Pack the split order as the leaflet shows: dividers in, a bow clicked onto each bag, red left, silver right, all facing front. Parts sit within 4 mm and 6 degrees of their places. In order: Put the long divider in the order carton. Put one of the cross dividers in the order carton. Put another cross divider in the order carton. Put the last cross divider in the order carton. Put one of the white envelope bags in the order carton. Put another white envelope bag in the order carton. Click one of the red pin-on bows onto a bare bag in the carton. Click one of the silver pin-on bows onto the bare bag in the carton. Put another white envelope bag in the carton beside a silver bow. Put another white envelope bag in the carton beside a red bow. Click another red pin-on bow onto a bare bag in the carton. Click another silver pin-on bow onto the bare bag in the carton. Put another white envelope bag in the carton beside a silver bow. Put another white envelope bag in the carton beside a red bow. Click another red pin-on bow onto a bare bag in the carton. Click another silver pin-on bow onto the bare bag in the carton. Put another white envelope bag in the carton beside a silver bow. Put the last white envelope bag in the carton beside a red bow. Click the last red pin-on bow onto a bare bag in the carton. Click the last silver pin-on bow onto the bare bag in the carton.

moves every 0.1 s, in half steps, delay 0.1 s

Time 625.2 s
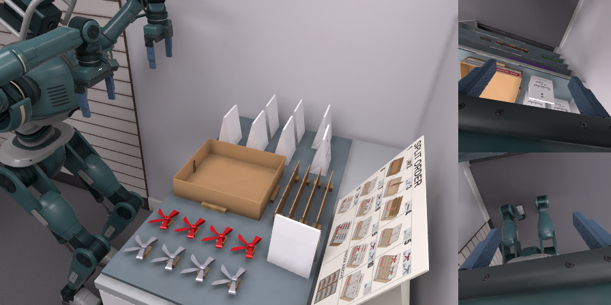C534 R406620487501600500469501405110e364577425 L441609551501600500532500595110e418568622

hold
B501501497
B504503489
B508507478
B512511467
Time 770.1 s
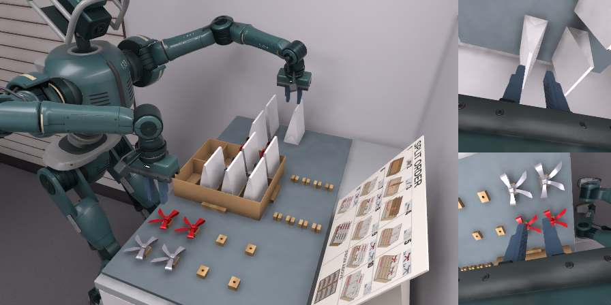C534 R457649420502600500408502539025e383585406 L560647558514594532408500539030e493593587

L511510512
L505504504
hold
hold
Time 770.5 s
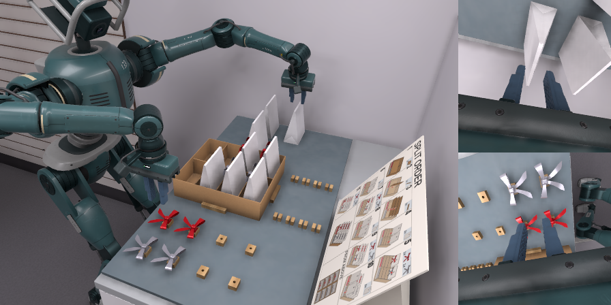C534 R457649420502600500408502539025e383585406 L564649562515593534408501539030e494594587

hold
hold
L500516497
L500534497499502502500
L500536500
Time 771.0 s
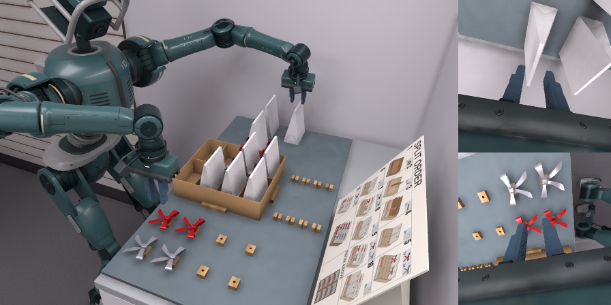C534 R457649420502600500408502539025e383585406 L564650562515593534408501539030e494595586

L500528500
L500526500
L500526500
L500518500
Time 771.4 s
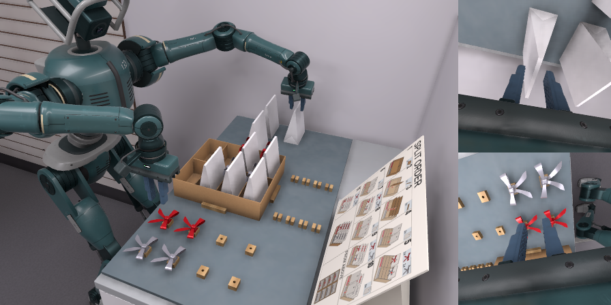C534 R457649420502600500408502539025e383585406 L564657561515593534408500540030e495598587

hold
hold
L500498500498500499478
hold
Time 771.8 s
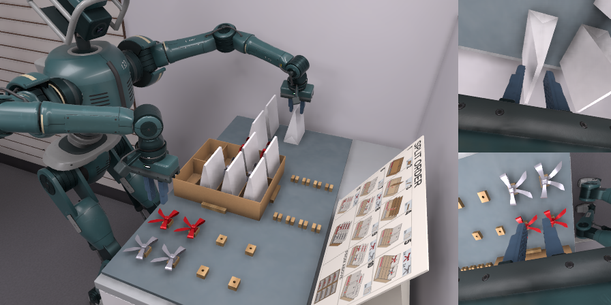C534 R457649420502600500408502539025e383585406 L564660561515593534408500539030e495599587

hold
hold
hold
hold
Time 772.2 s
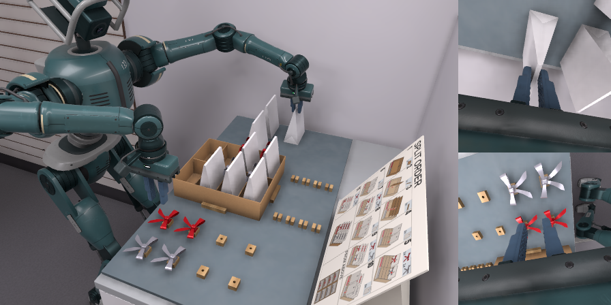C534 R457649420502600500408502539025e383585406 L564659561515593533408501539012e495598587

hold
hold
L500492500502500501496
L500480500
L498456499
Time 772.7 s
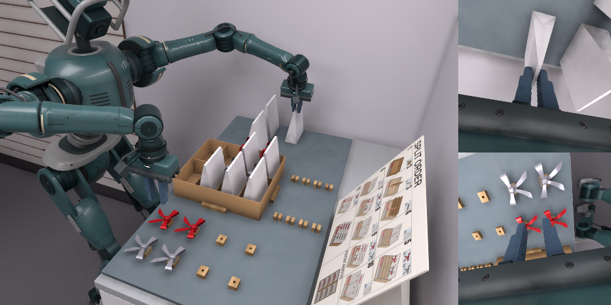C534 R457649420502600500408502539025e383585406 L564658562515593534408500539009e495598587

L500432500501498498500
L500406500
L498390499
L494388495
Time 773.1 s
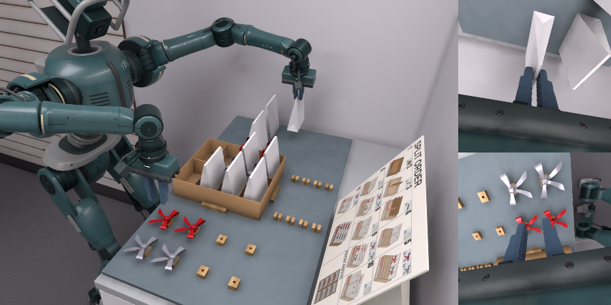C534 R457649420502600500408502539025e383585406 L564643562515593534408501539008e494593586

L485396487
L468418470
L449440451
L430462434e483464501
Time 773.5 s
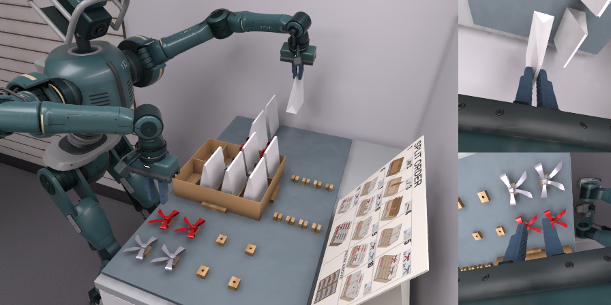C534 R457649420502600500408502539025e383585406 L559623557515593534408501539008e491585583

L418476424e484468500
L412484419e487472491
L410488418e489476482
L408488416
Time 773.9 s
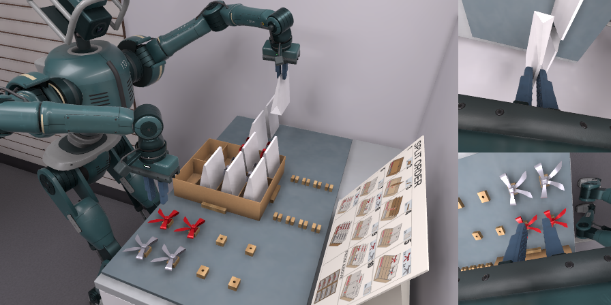C534 R457649420502600500408502539025e383585406 L541618541516592535408501539008e488578582

L408486416499500502500
L408486416e478464458
L408488416e475460449
L410486418e476468445
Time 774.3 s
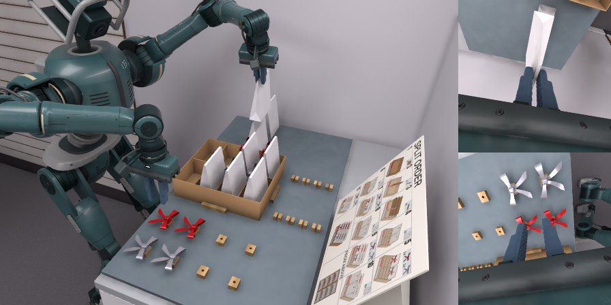C534 R457649420502600500408502539025e383585406 L522615524515593535408501539008e485573576

L413488417e471470441
L419496425e467468443
L430506434e475480449
L450526454e490496465
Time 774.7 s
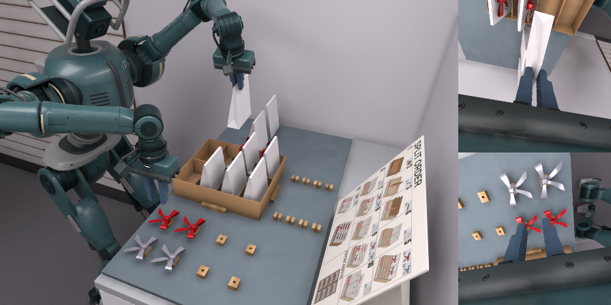C534 R457649420502600500408502539025e383585406 L504614508515593535408501539008e479565564

L469544471e501508480
L486560488e511516491
L495570496e517522496
L500572500e517522499
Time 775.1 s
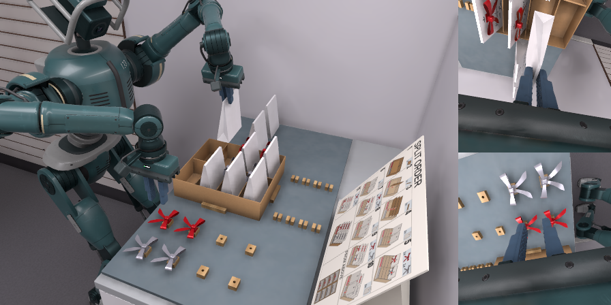C534 R457649420502600500408502539025e383585406 L498624503515593534408501539008e478566558

L500570500e518524497
L500558500e520528498
L502544501e517524499
L500522500
